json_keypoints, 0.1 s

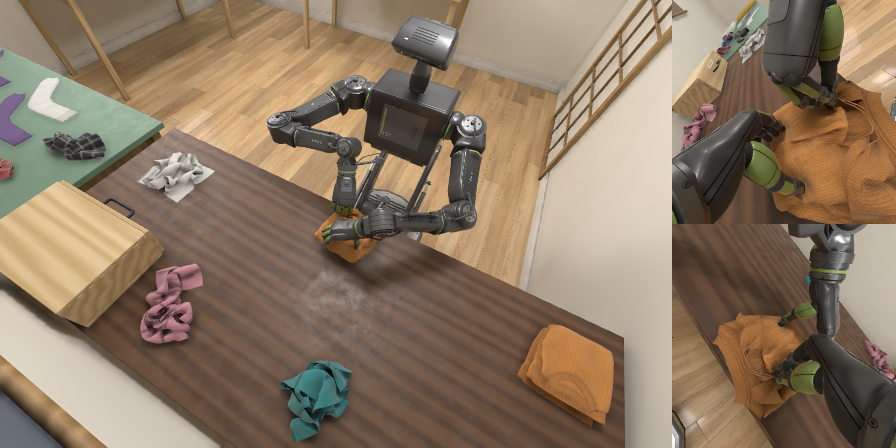R 434 -34 50, -1 0 -100, 91 43 -1, 0, tips 14 44 125, 22 51 126, 5 53 127, -13 47 121, -27 49 109. L 536 2 30, 1 0 -100, -7 100 0, 83, tips 15 3 125, 21 -96 126, 4 -95 125, -12 -90 122, -27 -92 108. Base. Camera 1017 191 886, -51 -23 -83, -48 88 5
{"right": {"points": [435.1, -34.1, 169.8, 425.3, -38.2, 49.8, 443.4, -29.7, 49.7], "thumb": [14.4, 44.2, 125.0], "index": [21.6, 50.5, 125.7], "middle": [4.7, 53.2, 127.5], "ring": [-12.8, 46.8, 121.2], "little": [-27.2, 49.4, 109.4]}, "left": {"points": [535.3, 2.4, 150.3, 532.8, 53.5, 30.1, 540.2, -49.6, 30.5], "thumb": [14.7, 2.9, 124.6], "index": [21.0, -96.1, 126.1], "middle": [4.1, -95.0, 125.5], "ring": [-12.3, -90.3, 121.8], "little": [-27.5, -92.0, 107.8]}, "base": [0.0, 0.0, 0.000]}

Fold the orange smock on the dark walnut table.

{"right": {"points": [430.7, -36.1, 171.7, 420.7, -40.4, 51.8, 439.2, -31.7, 51.7], "thumb": [21.6, 89.1, 98.0], "index": [18.3, 24.9, 112.1], "middle": [5.0, 35.6, 118.1], "ring": [-12.8, 47.5, 121.1], "little": [-27.1, 49.3, 109.4]}, "left": {"points": [535.3, 2.6, 148.5, 532.8, 53.4, 28.2, 540.2, -49.1, 28.7], "thumb": [14.9, 2.0, 124.7], "index": [20.9, -95.5, 126.5], "ring": [-12.4, -90.1, 121.8], "little": [-27.5, -91.9, 107.9]}}
